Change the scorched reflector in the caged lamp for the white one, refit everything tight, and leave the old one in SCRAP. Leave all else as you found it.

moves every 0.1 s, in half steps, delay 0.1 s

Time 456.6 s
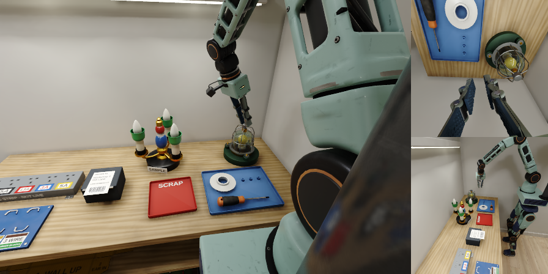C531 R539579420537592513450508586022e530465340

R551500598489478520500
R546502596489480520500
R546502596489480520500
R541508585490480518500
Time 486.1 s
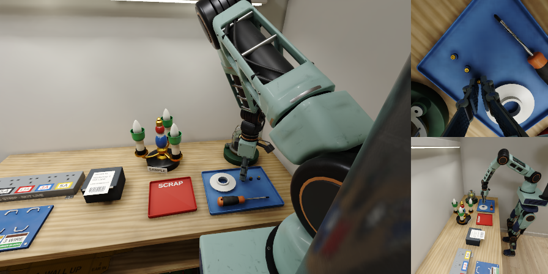C531 R542636404500600500466500406008e509497361

R500508500
R500500500
hold
hold
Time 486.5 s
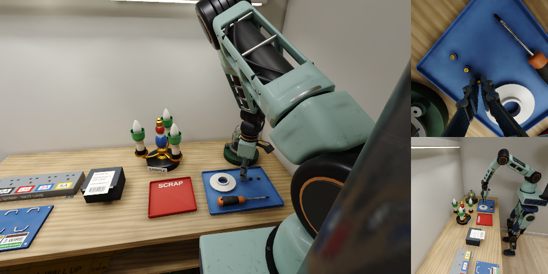C531 R542636404500600500466500406008e509497361

hold
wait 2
R500500500500500500514
hold
hold
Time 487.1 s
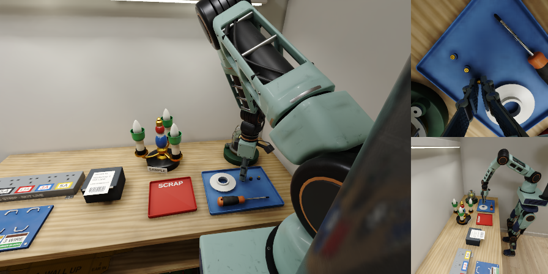C531 R542636404500600500466500406011e509497361

hold
R500496500
R500484500
R502466504500494500525
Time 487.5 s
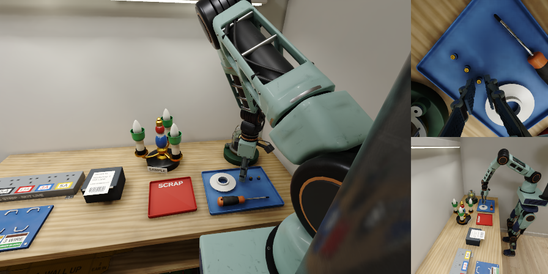C531 R542636404500600500467500406022e509497361

R501450513500482500500
R503438525500468500500
R505426540500448500500
R508416551500432500500
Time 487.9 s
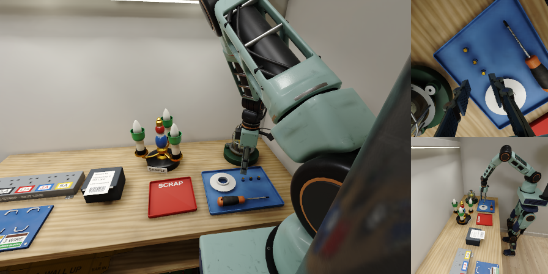C531 R542624408500600500484500401047e510491358

R509410558500426500500
R508408560500422500500
R508412560500420500500
R508420562500418500500e530490504
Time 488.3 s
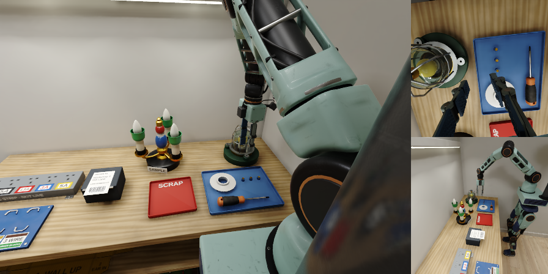C531 R544602423500600500548500412047e518482355

R508438562500418500500
R507456565500418500500
R506472566502418499500
R507480565502418499500
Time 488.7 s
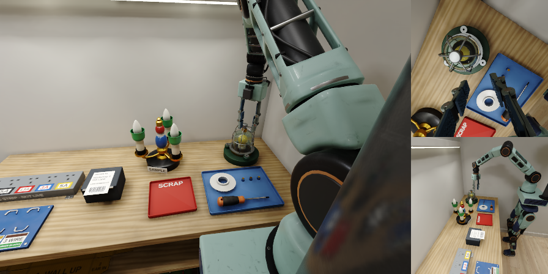C531 R545591437500600500590500457047e525485359

R506484561500422500500
R508488556500430500500
R505496544500444500500
R502504530503462501500
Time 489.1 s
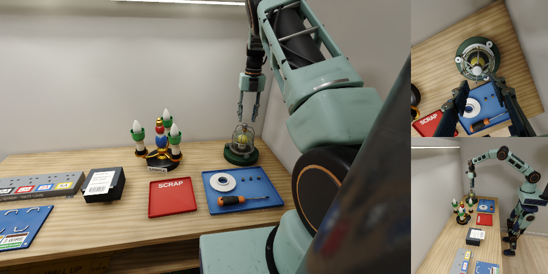C531 R546588448500600499600500504047e531491365

R500516515503480501500
R500520504
R499514503500498500500
hold
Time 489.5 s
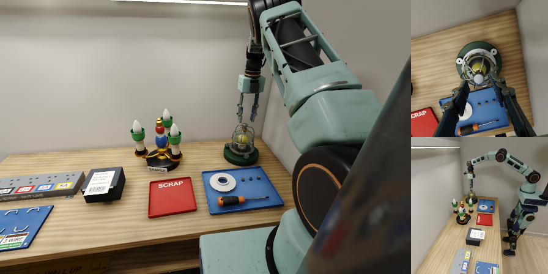C531 R547592451500600500598500518047e534496367

hold
R500508500
R500514500
R497522499
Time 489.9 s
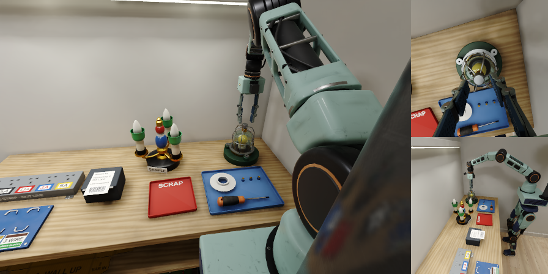C531 R547593451500600500598500518047e534497368

R497524499
R498522501
R500516500
R500508500
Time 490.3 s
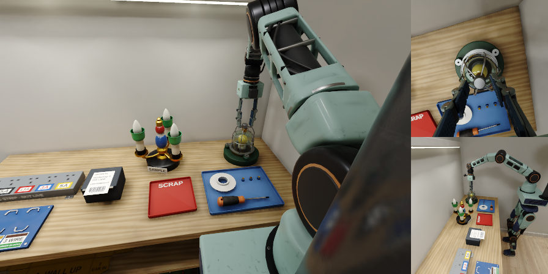C531 R546597451500600500598500518047e534498369

hold
R500500500500500500460
R500500500500500500460
R500500500500500500460
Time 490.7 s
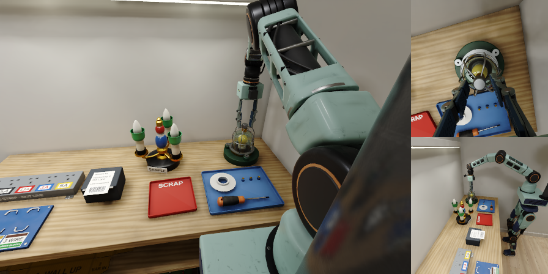C531 R546598451500600500598500518043e534499369

R500500500500500500462
hold
hold
hold
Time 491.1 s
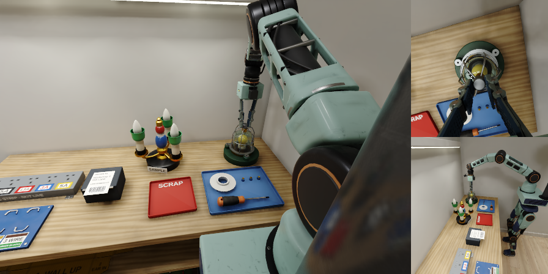C531 R546598451500600500598500518025e534499369

hold
R500488500
R500472500
R500446500
R500426500
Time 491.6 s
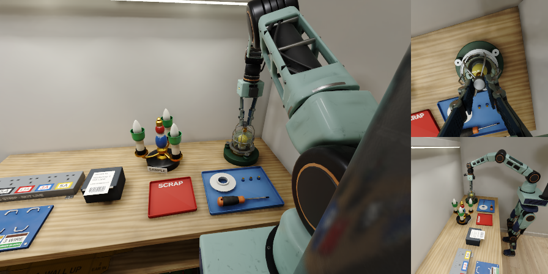C531 R546592451500600500598500518025e534496368

R500414500
R500410500e499474483
R495414498e493478485
R482424499e493486490
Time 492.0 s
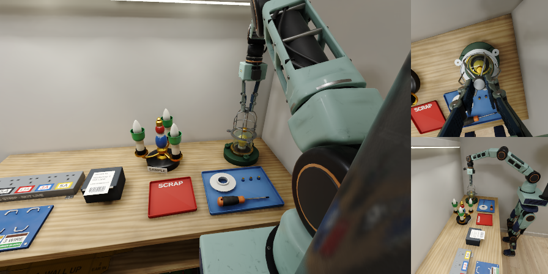C531 R546576451500600500598500518025e534492365

R454442505
R425464510
R406486510
R403506509
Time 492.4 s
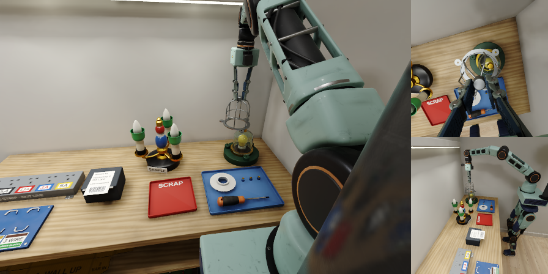C531 R534565452500600500598500518025e531491364

R414540508
R427572509
R438590508
R442594507
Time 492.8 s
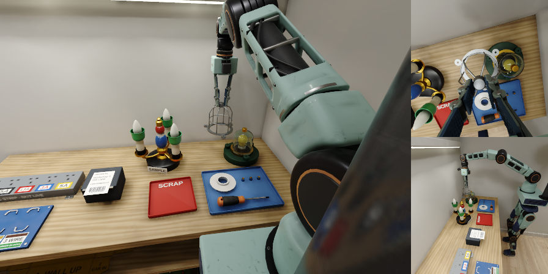C531 R514579454500600499598500518025e521500367

R445592505
R450590505
R462582504
R477568502
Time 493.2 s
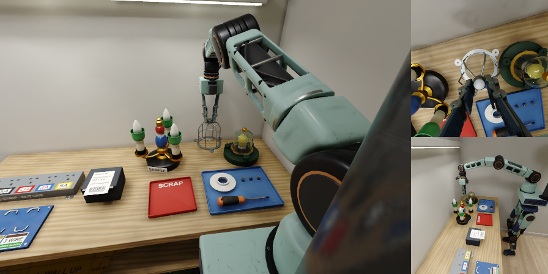C531 R504597455500600499598500518025e517509369

R489552500
R498538501
R502524499
R502514499
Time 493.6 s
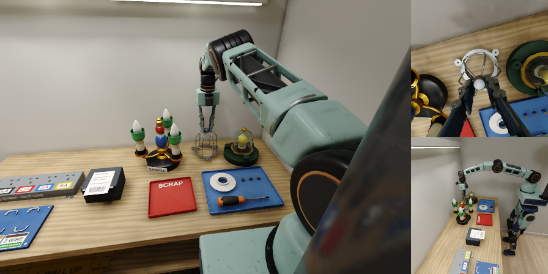C531 R502609455500600500598500518025e515516371

hold
R500500500
hold
hold
R502500499500500500522
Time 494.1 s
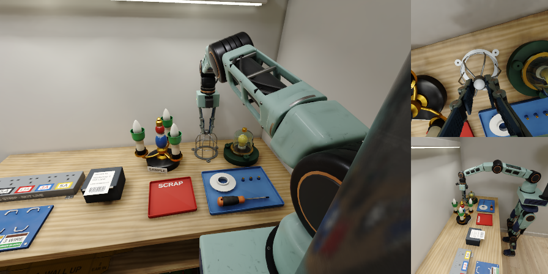C531 R502610455500600500598500518025e515517371

hold
hold
R500500500
hold
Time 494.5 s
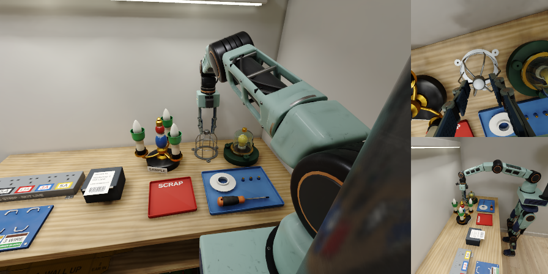C531 R502610455500600500598500518047e515517371

hold
R500494500
R500480500
R504464500
R513454499
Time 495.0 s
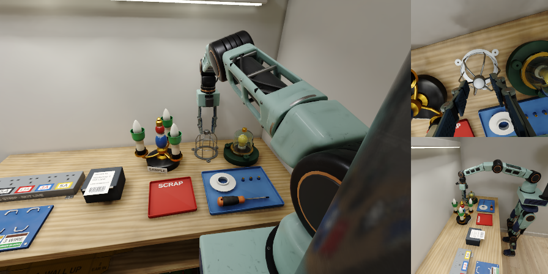C531 R502608455500600500598500518047e515516371

R536456497
R567468492
R590480490500500500500e527454492
R605482490e534458493
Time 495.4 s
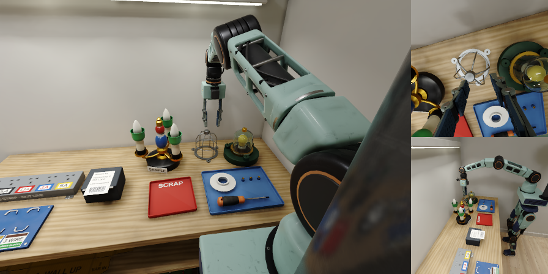C531 R510599454500600500598500518047e518508369

R610482490
R610482490
R597486491
R578494493
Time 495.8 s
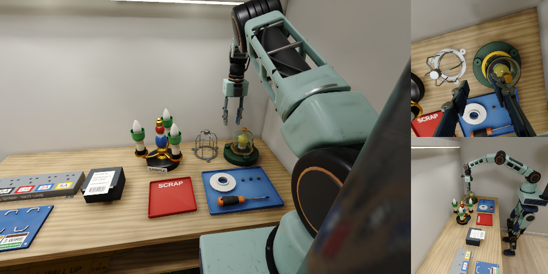C531 R534596452500600500598500518047e528499368

R550506495
R525516497
R508518499
R502512499
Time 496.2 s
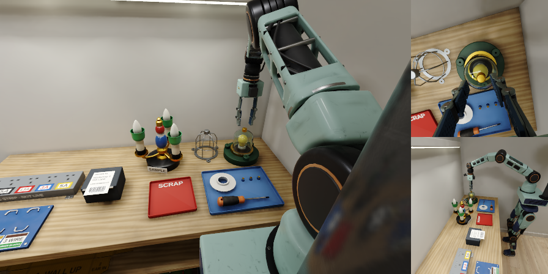C531 R546597451500600500598500518047e533498369

hold
hold
hold
R500508500
R502514499
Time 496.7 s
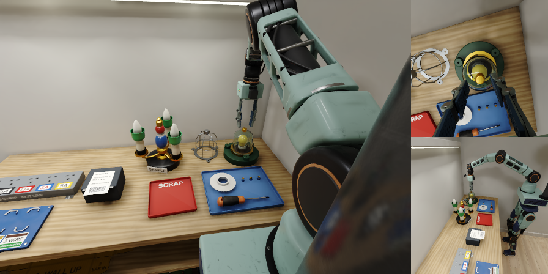C531 R546598451500600500598500518047e533499369

R503522501
R501524502
R500522500
R500516500
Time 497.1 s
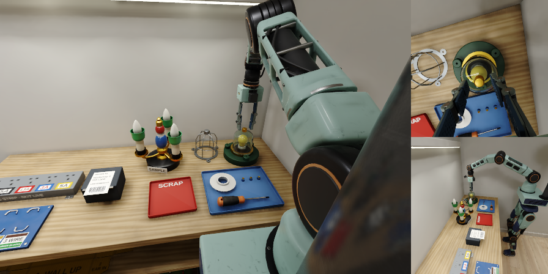C531 R547602451500600500598500518047e534501370

R500508500
hold
hold
R500500500500500500460
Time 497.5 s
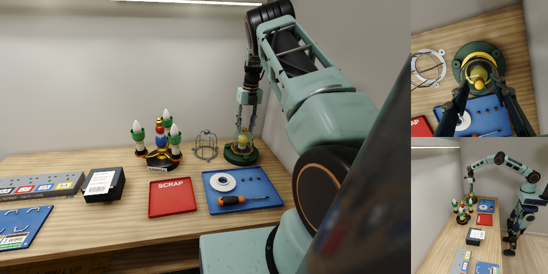C531 R547604451500600500598500518047e534502370

R500500500500500500460
R500500500500500500460
R500500500500500500464
hold
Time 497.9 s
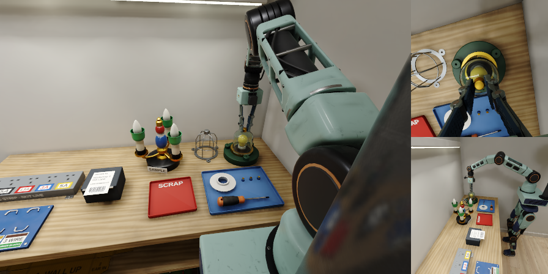C531 R547604451500600500598500518021e534502370

hold
hold
hold
R500488500
R500472500
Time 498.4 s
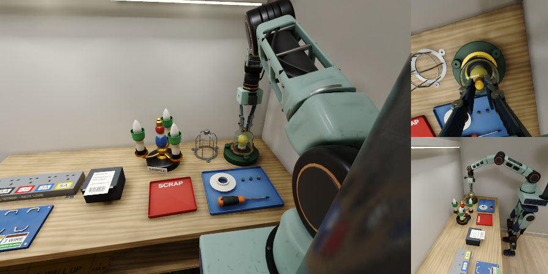C531 R547604451500600500598500518021e534502370

R500444500
R499422498
R497414497
R490420492
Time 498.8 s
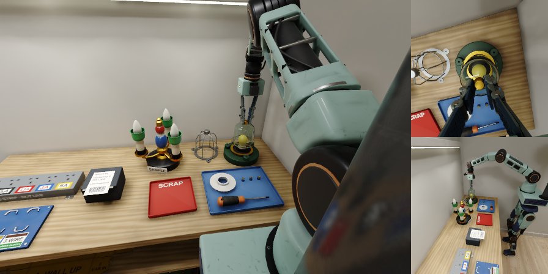C531 R547592451500600500598500518021e534497368

R471438474
R450458453
R430466437e452438447
R420468431
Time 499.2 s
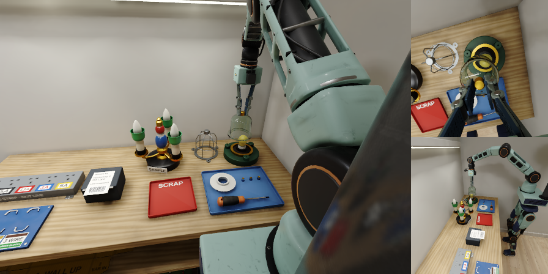C531 R539580444500600501598500518021e530486361

R416474426
R415482424
R415492424
R415504424
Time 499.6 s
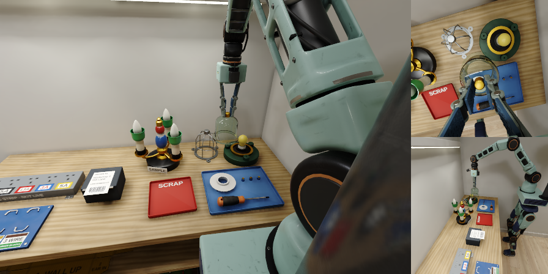C531 R518576425500600501598499518021e519471344

R416516426
R416524426
R419528429
R419528429
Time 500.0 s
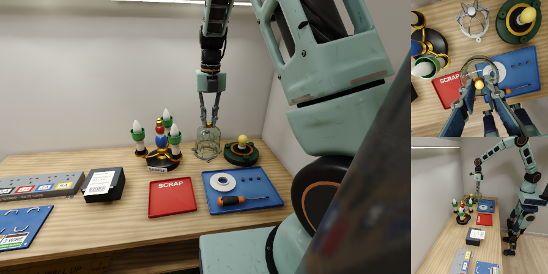C531 R502580411500600501598499518021e514467336

R416528426e464494464
R416528426
R417528428
R419528427
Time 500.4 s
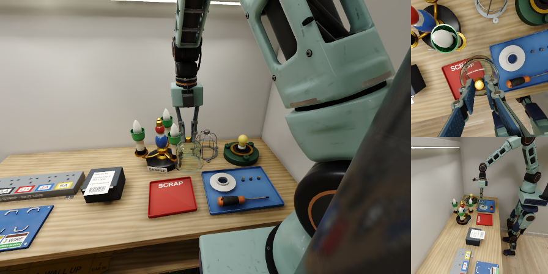C531 R484587395501600501598499518021e507465328

R418528425
R416530426
R417530428
R419528427
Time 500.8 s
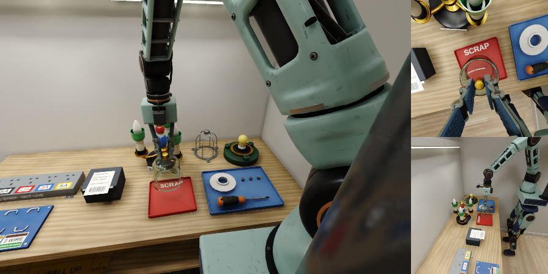C531 R466594379501600500598499518021e499466321

R418528425
R418528425
R419526429e456522465
R424528434
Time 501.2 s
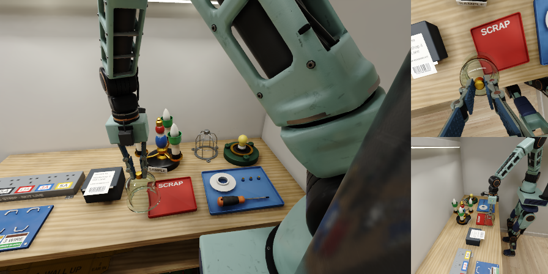C531 R446601361501600500598499518021e487470312

R442536450
R464542468
R484542485
R497536497
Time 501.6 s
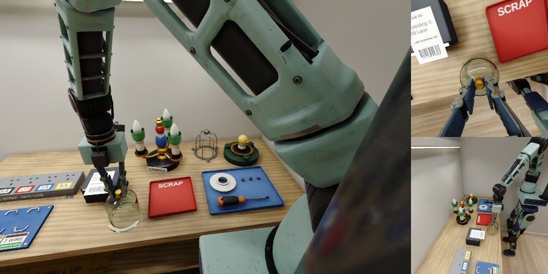C531 R437609353501600500598499518021e481475310

R501524502
R500514500
hold
hold
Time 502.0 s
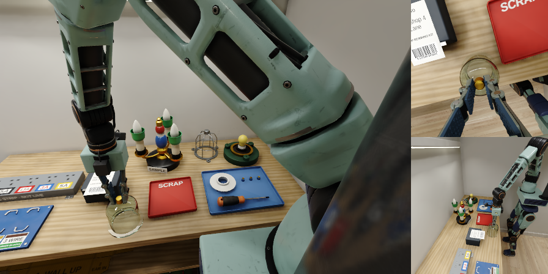C531 R437615353500600500598500518021e479479312

R500502500500500500525
hold
hold
hold
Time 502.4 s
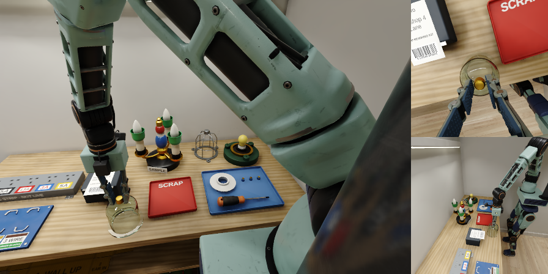C531 R437615353500600500598500518033e478479312

hold
hold
R500498500
R500486500
R503472501500500500540
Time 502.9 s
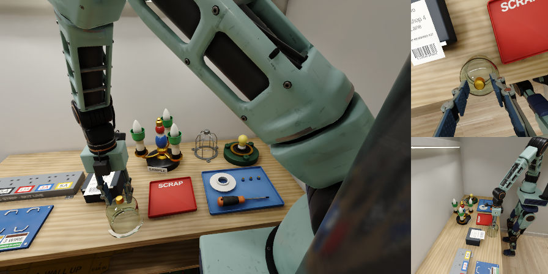C531 R437614353500600500598500518046e478479312

R507450506500500500540
R517430514500500500540
R536420530500500500540
R550418543500500500540
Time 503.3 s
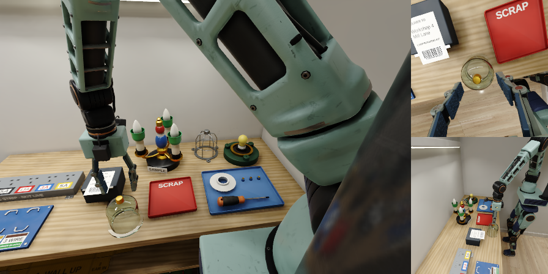C531 R439602355500600501598500518078e484473310

R555418548500500500540
R555416549499500498533
R555418548
R555416549
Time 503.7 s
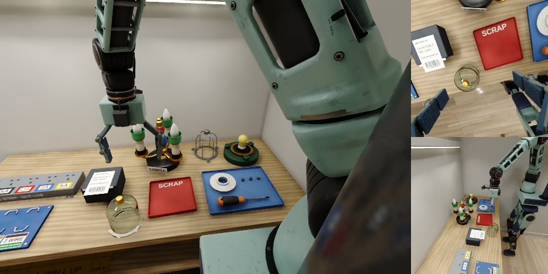C531 R452581367500600500598500518132e499462310

R556418551
R556418551
R560424554e533484500
R566434558e527490505
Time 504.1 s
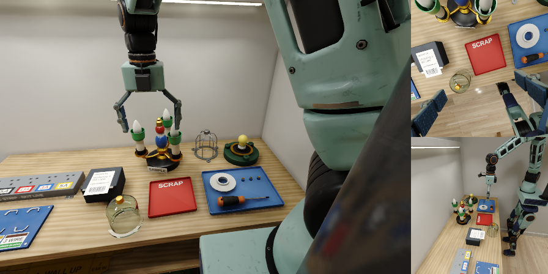C531 R465563378500600500598500518132e509457310

R572452562e521496517
R578468570
R581484573
R582496575
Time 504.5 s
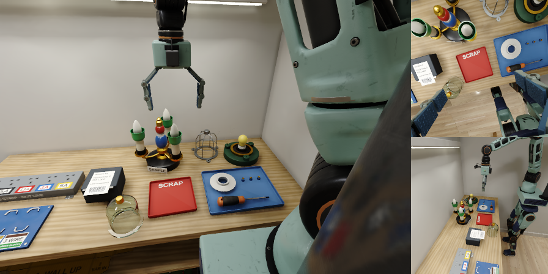C531 R480556391500600500598500519132e512456314

R585500576
R584502574
R584500574
R584500574502502499500
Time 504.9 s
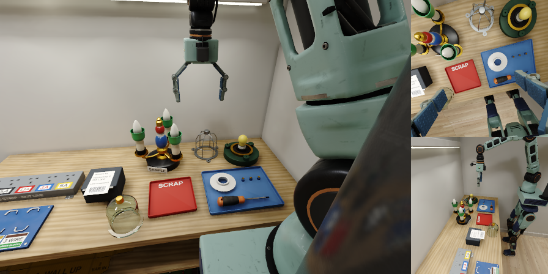C531 R498555408500600500598500518132e515459324

R584500574
R582500575
R582500575
R584500574e521542565
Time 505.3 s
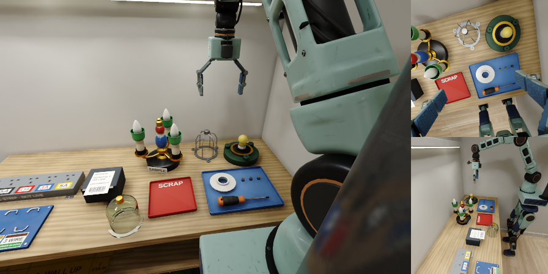C531 R518555426500600500598500518132e520467340

R584500574
R582502575
R581510573
R576524566
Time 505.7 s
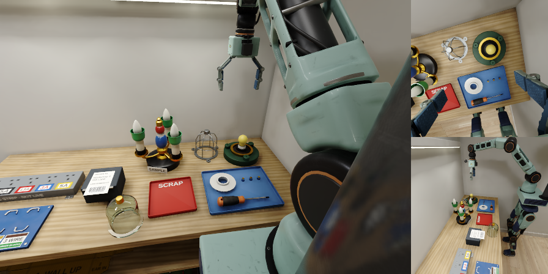C531 R537556442500600500598500518132e527480355

R559552552
R539578537
R518598520
R506608508
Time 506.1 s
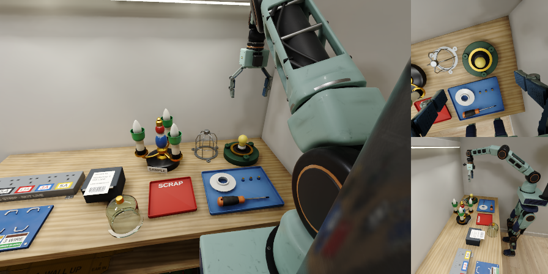C531 R546569451500600500598500518132e533490364

R500610500
R497612499
R498610501e487542519
R500612500
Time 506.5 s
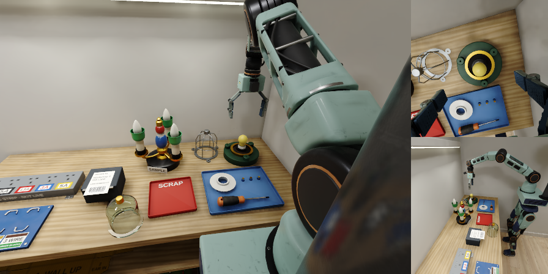C531 R546593451500600500598500518132e532496368

R500612500
R501606502
R501594502
R498578501
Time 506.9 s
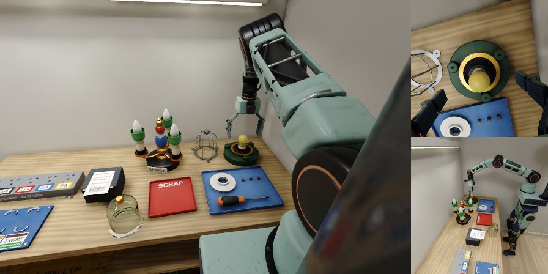C531 R546617451500600500598500518132e531508372

R500552500
R502532499
R500514500
R500508500
